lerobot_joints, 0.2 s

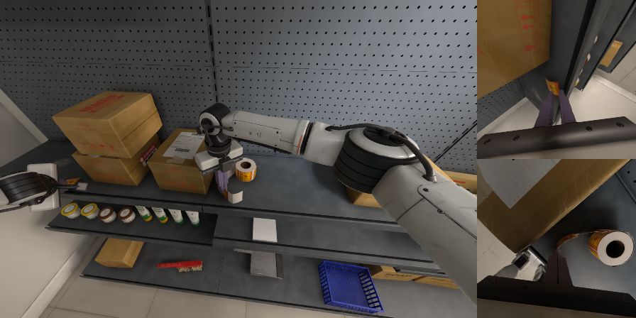R joints 88 -8 -92 59 -90 87 29, 491 88 936, 0 0 -100, 61 -80 0, 0. L joints 108 90 -133 102 -153 56 -20, 465 663 924, 49 60 -63, -68 -19 -71, 14. Torso joints 394. Base. Head 5 41. Camera 154 7 1371, 75 6 -66, 8 -100 0
{"right_j1.pos": 88.4, "right_j2.pos": -7.6, "right_j3.pos": -92.4, "right_j4.pos": 59.0, "right_j5.pos": -90.0, "right_j6.pos": 87.1, "right_j7.pos": 29.4, "right_grip.pos": 0, "left_j1.pos": 108.3, "left_j2.pos": 89.9, "left_j3.pos": -132.5, "left_j4.pos": 102.1, "left_j5.pos": -153.0, "left_j6.pos": 56.0, "left_j7.pos": -20.2, "left_grip.pos": 11, "t1.pos": 393.6, "forward.pos": 0.0, "left.pos": 0.0, "turn_left.pos": 0.0, "pan.pos": 4.6, "tilt.pos": 41.2}

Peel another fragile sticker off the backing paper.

{"right_j1.pos": 88.4, "right_j2.pos": -7.6, "right_j3.pos": -92.4, "right_j4.pos": 59.1, "right_j5.pos": -90.0, "right_j6.pos": 87.1, "right_j7.pos": 29.4, "right_grip.pos": 0, "left_j1.pos": 108.4, "left_j2.pos": 89.8, "left_j3.pos": -132.3, "left_j4.pos": 101.8, "left_j5.pos": -152.5, "left_j6.pos": 56.0, "left_j7.pos": -20.7, "left_grip.pos": 11, "t1.pos": 393.6, "forward.pos": 0.0, "left.pos": 0.0, "turn_left.pos": 0.0, "pan.pos": 4.5, "tilt.pos": 41.1}
